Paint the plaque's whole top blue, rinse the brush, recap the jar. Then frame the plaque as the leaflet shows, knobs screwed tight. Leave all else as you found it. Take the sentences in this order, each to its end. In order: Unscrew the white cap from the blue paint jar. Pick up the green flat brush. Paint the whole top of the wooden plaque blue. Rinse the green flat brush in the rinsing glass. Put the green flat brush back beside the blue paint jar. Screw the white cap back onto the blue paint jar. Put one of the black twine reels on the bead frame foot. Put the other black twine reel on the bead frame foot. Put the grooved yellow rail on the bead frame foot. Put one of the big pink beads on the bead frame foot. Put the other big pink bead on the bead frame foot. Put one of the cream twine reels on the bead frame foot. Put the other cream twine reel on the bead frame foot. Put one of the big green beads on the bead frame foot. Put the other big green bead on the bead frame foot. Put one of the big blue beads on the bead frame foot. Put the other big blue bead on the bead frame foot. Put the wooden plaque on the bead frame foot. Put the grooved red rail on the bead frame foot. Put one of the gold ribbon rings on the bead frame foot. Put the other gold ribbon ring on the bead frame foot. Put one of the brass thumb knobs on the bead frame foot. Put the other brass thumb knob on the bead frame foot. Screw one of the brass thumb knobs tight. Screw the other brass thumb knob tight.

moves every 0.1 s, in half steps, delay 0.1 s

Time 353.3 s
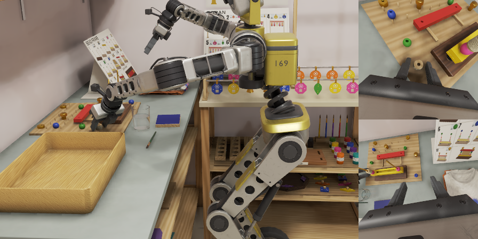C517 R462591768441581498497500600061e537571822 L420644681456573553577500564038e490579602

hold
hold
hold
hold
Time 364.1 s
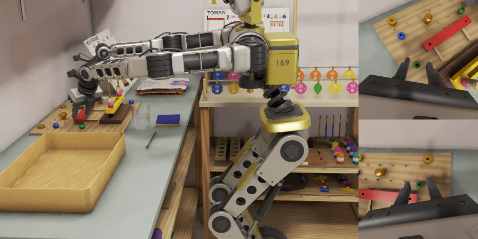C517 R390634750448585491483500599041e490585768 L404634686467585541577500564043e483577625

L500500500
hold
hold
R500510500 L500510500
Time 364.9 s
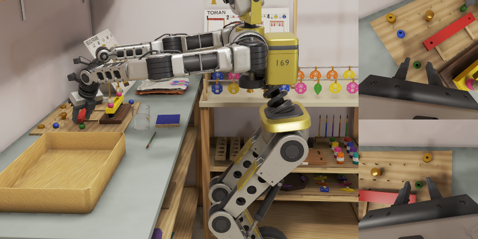C517 R390639750448585491483500599041e490588766 L404639685467585541577500564043e483580626

R501526499 L500526500
R500514500 L500514500
hold
hold
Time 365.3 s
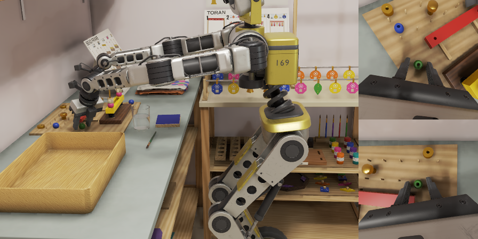C517 R391644750448585491483500599041e490589765 L404644685467585541577500564043e483582626

R500500500500502500460 L501500499500500500460
R500500500 L500500500500500500460
L500500500500500500473
hold
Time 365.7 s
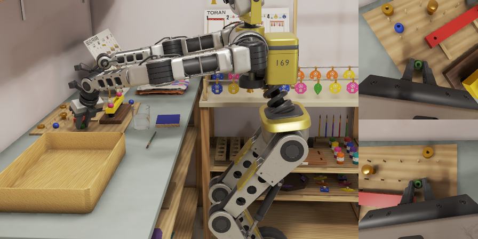C517 R391644750448585491484500599021e490589765 L404644685467585541577500564021e483582626

hold
hold
R500482500 L500480500
R501462499500498500500 L501456501
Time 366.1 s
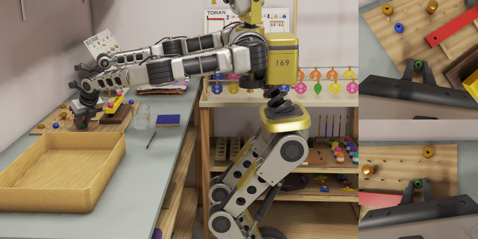C517 R391644750448585491484500599021e490589766 L404644685467585541577500564021e483581626

R514438494500492500500 L509430508500496500500
R528424488500484500500 L519414518500490500500
R543416486500476500500 L526404527500486500500
R553416478500470497500 L531404532500486500500
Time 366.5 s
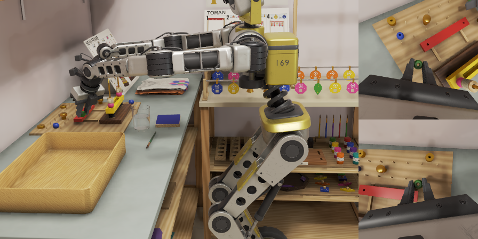C517 R395629748448585487475500597021e493583778 L407627688464585539574500568021e484570623

R557416477500468497500 L532404533500484500500e509426505
R559418475500468497500 L535408533499484499500e510428512
R561420475499466499500 L542420542499484499500
R567424472499466499500 L547438549500484500500
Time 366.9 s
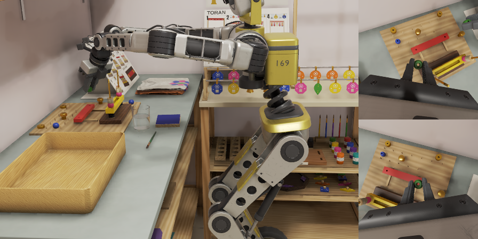C517 R407611743454585476453500588021e497577788 L415606695460585534565500576021e486555624

R574444471500468500500 L542464542500488500500
R578464469500468500500 L532486533501492499500
R566484474499474499500 L516500518
R545496482499484499500 L506502505
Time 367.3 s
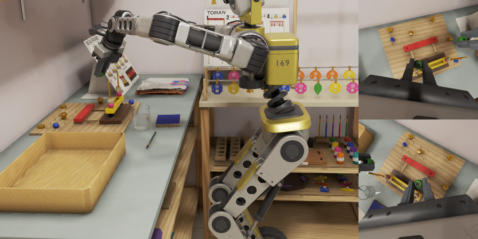C517 R423599736460585465434499575021e501576796 L423599704457585531558500581021e487550627

R522500491499492499500 L500500500500500500500
R508500497
hold
hold
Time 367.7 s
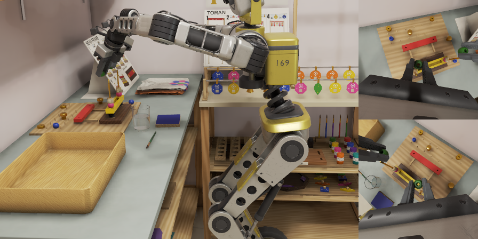C517 R428599735463585463430500571021e502576797 L423599704457585531558500581021e487549627

R512500508 L514500494
R523500516 L526502486
R526504519 L531502482
R520510516 L526508486
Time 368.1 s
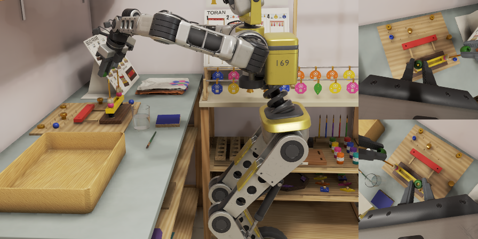C517 R432600738462585463430500571021e505577801 L428600702457585531558500581021e489548623

R510516510 L515516492500500500500
R503524503 L506522497
R500534500 L499534499
R500542500 L500544500
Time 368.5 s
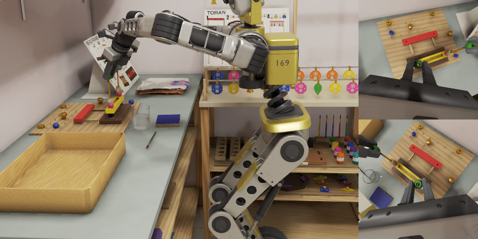C517 R433604739463585463430500571021e507579803 L430604700457585531558500581021e489550621

R500554500e509514508 L501554501
R500560500e509516508 L500560500
R500552500e507524504 L500554500
R500538500e504520501 L500540500
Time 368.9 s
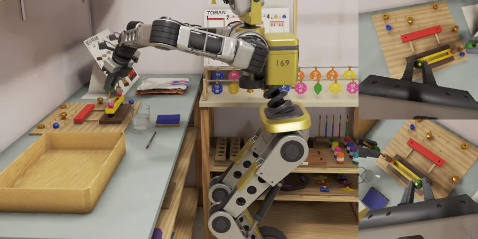C517 R433616739463585463430500571021e509584804 L430616701457585531558500581021e487555622

R500518500 L500520500
R500506500
hold
hold
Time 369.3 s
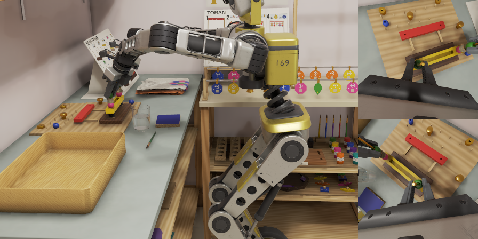C517 R433619739463585463430500571021e509585804 L430620701457585531558500581021e486556622

R500500500500500500519 L500500500500500500519
hold
hold
hold
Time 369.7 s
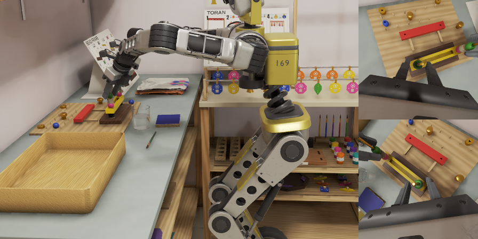C517 R433619739463585463430500571040e509585804 L430620701457585531558500581040e486556622

hold
hold
R500484500 L500482500
R500464500 L500460500
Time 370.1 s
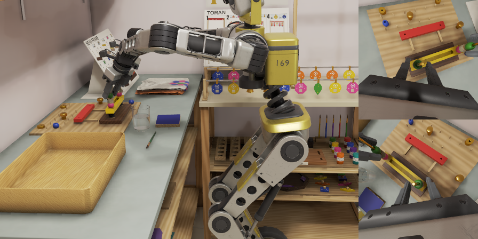C517 R433619739463585463430500571040e509584804 L430620701457585531558500581040e487555622

R500438500 L500434500
R501426501 L496420499
R506444511500506500500 L476422494502496504500e509470505
R511478527500512500500 L452438490503494506500e503480511
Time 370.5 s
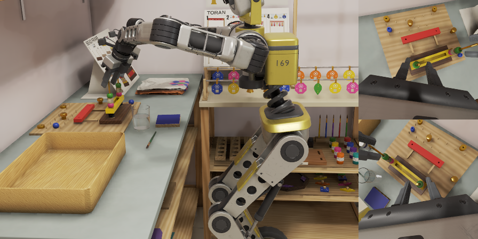C517 R434606739462585463430500572040e508579804 L429604700456585531558500582040e489549621

R514526541500518500500 L425472487505492510500
R519566547500522500500 L406506483506488514500
R520584552500522500500 L407536482506488514500
R520582552500522500500 L416554484508488515500
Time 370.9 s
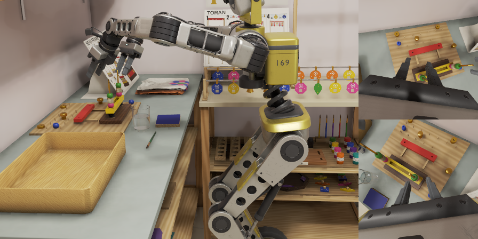C517 R437614748457585469441500581040e517583811 L411600697448580530551501586040e486554626

R520578549500522500500 L423568486508488515500
R518572545500520500503 L427574484508488515500
R514556535500516500500 L429576485508488515500
R511538524500510500500 L429576485508488515500
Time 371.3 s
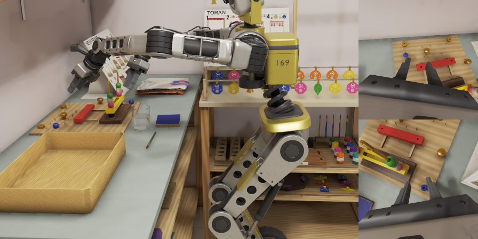C517 R442630759453585476455500589043e525588816 L394615694437572529543501590040e482566631

R506520511 L433572487508490515500
L437566488506490514500
L452552490505492510500
L469536495503496508500
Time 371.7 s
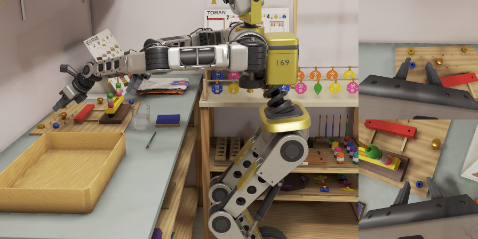C517 R442634761452585477458500591043e526588817 L380630691428564528536500593040e481580642

L483518498
L494508500501498501500
hold
R500500500500502500500
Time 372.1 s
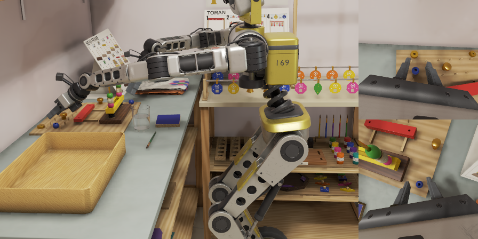C517 R443634761452585477458500591043e526588817 L377633691426562527535500594040e481583645

hold
hold
R500510500 L501510499
R500522500 L501522499
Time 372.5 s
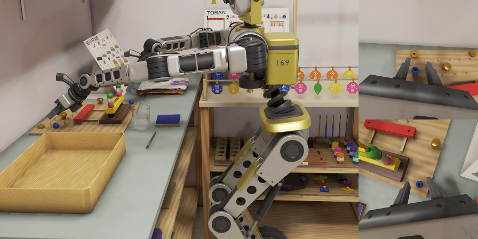C517 R442634761452585478458500591043e526589817 L377633691426562527535500594040e481584645

R500532500 L500532497
R499536499 L501536499
R500534500 L501534499
R500526500 L501526499
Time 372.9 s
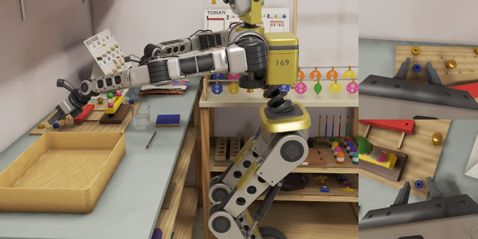C517 R442641761452585478458500591043e526591816 L378641690426562527534500594040e482589648

R500514500 L501514499
hold
R500500500
R500500500500500500460 L501500501500500500460
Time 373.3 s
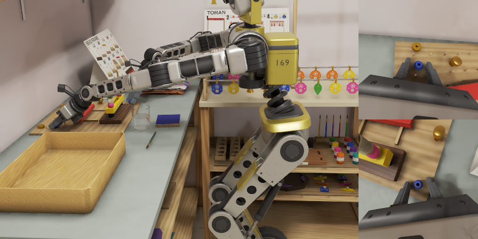C517 R442644761452585478458500591043e526592816 L378643690426562527534500594040e482590648

R500500500500500500460
R500500500500500500472 L499500499
L499500499
hold
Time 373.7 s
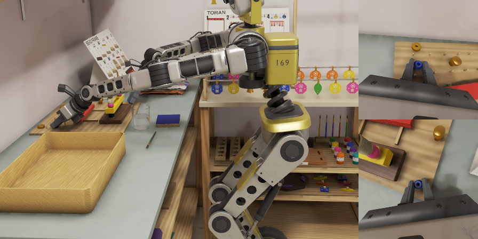C517 R442644761452585478458500591021e526592816 L378643690426562527534500594023e482590648

hold
hold
R500480500 L500482500
R500458500 L501460501
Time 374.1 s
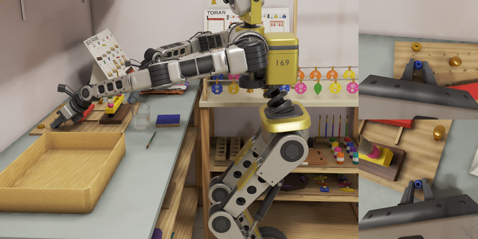C517 R443644761452585478458500591021e526591816 L378643690426562527534500594023e482589647

R500432500500506500500e496470504 L507434501500494500500
R499412501501512499500 L517418502499490499500
R500400503501518499500 L527408503499484499500
R499398501500524497500 L533406503500480497500e505412477
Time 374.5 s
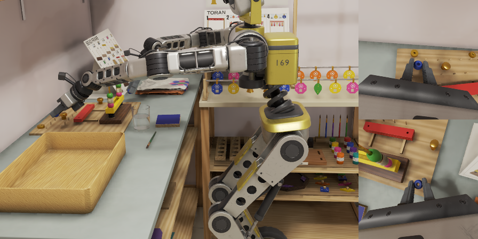C517 R442627761451585481464500593021e525585817 L380627690425562523529500596023e481574640

R496396499500528497500 L535406503500478497500e508418488
R490400490500528500500 L540408504500476497500e514424494
R472422468500530500500 L554418509501474499500
R456446445500532500500 L570434513500474500500
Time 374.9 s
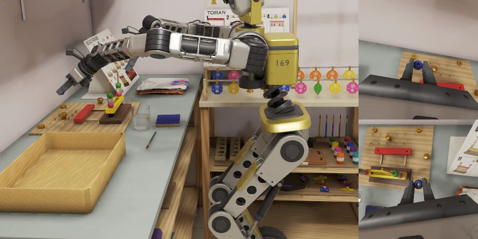C517 R440605759448585492485500599021e516577811 L389607691422562509512500599023e484556637

R445472430501528501500 L584460516500476500500
R444492428501524501500 L594482519500476500500
R454500444500518503500 L594496519500476500500
R470500461500512503500 L588500520500480500500e513468521
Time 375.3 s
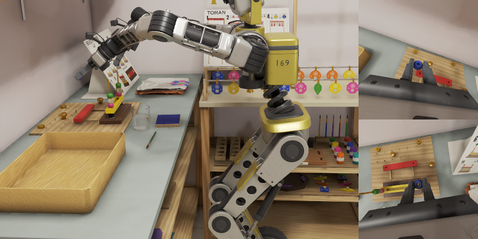C517 R429599745448585503505500600021e501574795 L408599695421561495494500600023e487546638

R487500482 L571500517499484499500
R496500496 L550502511500488497500
L524504506
hold
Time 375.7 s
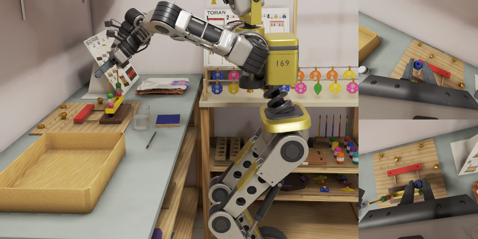C517 R426599741447585505509500600021e499574792 L422599697422561487483500599023e489542641

L501502501500500500500
hold
hold
R517500497 L516500507
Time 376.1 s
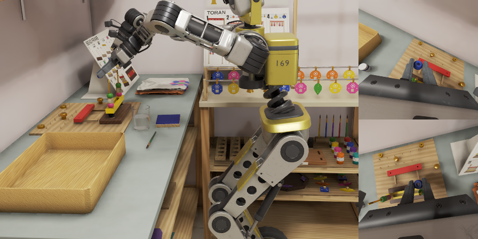C517 R426599741447585505509500600021e499574792 L422599697422561486483500599023e489542641

R531502493 L532500513
R534506493 L534504513
R525512493 L527512509
R513520498 L514520505
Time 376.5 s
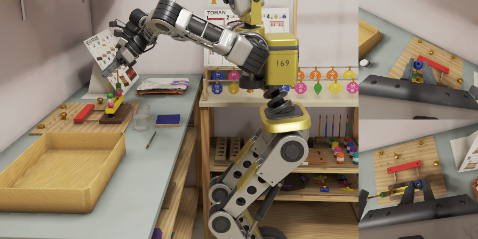C517 R432601740447585505509500600021e500575794 L428600700422561487483500599023e489541642

R503528500 L506528503
R500540500 L500542500
R500552500e506516508 L500554500
R500552500 L500552500e490520510
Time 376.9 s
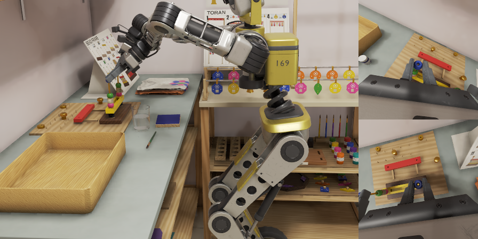C517 R433608740447585505509500600021e501578796 L429607700422562486483500598023e487545643

R500540500 L500540500
R500522500 L500522500
R500508500 L500508500
hold
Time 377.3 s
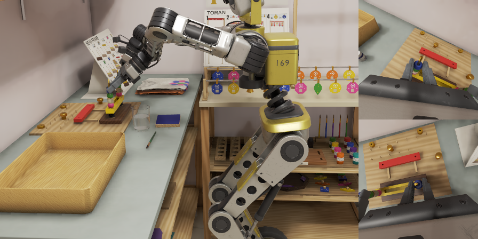C517 R433615740447585505509500600021e502580796 L429615700422561486483500599022e486548645

hold
R500500500500500500519 L500500500500500500518
hold
hold
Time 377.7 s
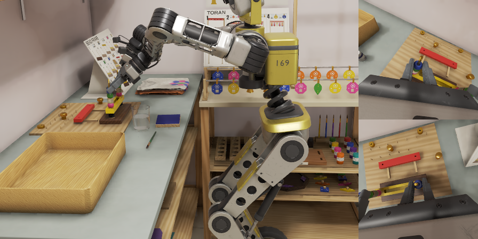C517 R433615740447585505509500600038e502580796 L429615700422562487483500599037e486548645

hold
hold
hold
R500480500 L500482500
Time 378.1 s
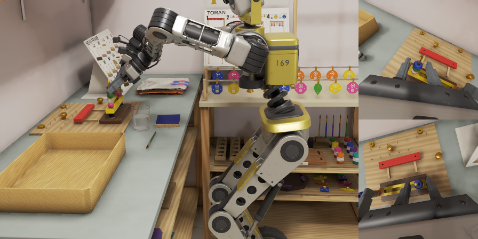C517 R433615740447585505509500600040e502580796 L429615700422562487483500599040e486548645

R500458500 L500460500
R501434501 L501434499
R507420507500500500506 L506420500499502499507
R529432530500496503500 L524440498491510492500
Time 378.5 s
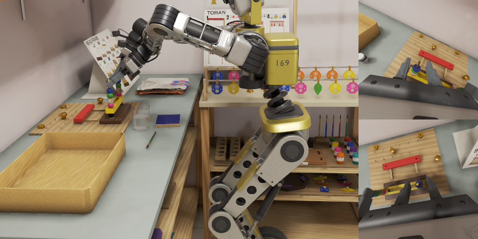C517 R433602740447585505509500600046e501574796 L430601700423562487484500599048e489541642

R553456558500492506506 L544474494484518485507
R565474571500492506500 L552494494481522479500e516474480
R569480573500492506505 L554500493481522479507
R568484571500490503500 L555502491481524479500
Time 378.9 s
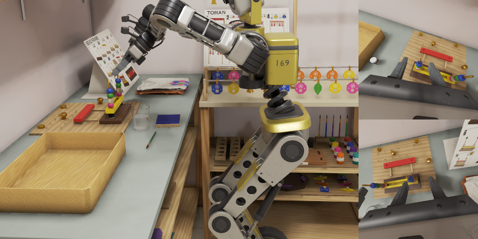C517 R445595752444583502504500600057e515573811 L439598698429569489498513599062e493536637

R563486567500490503503 L555504491481524479508
R548488551500494503500 L554504493481522479500
R534494534501496501500 L555504494482522481507
R515498516500498500500 L555504491484524482500
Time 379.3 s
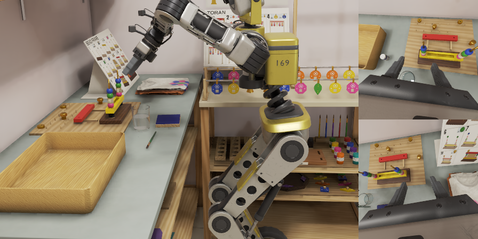C517 R458591766441581499497500600060e531574820 L453599697439579491521527594077e495533633

R503500506 L555502491484526482507
R500500500 L554502493485526481500
L555504494487528479508e509492484
L556502492488528481500
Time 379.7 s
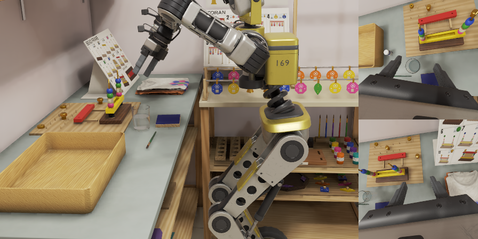C517 R459591767441581498497500600060e532574821 L464599695448585493541533585092e496532629

L555502491488528481507
L552504491488528481500
L549510494487528482504
L539518496489528482500
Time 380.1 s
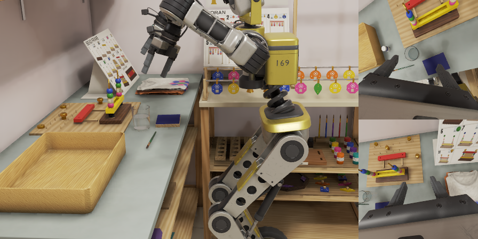C517 R459591767441581498497500600060e532574821 L477600693460592494566533568103e497532626

L531528496492528482500
L518538498494530483500
L510548501497532483503
L506552503497530483500
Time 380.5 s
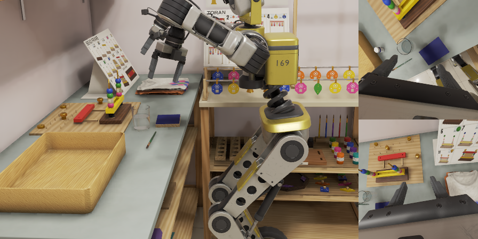C517 R459591767441581498497500600060e532574821 L482607692470595497582527551106e494538624

L504554501497530483500
L504554501498532485500
L503554500498532485503e484534496
L503552500497530483500
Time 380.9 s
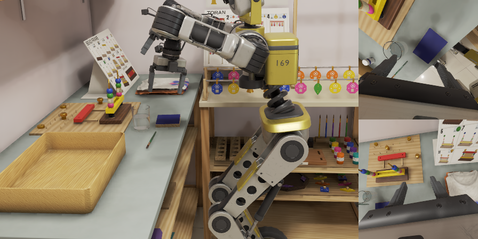C517 R458591767441581498497500600060e532574821 L483619693482598501594517529109e489547623

L506552500497530483500
L506552500498530485500
L503548500498528487500
L503536500498522490500
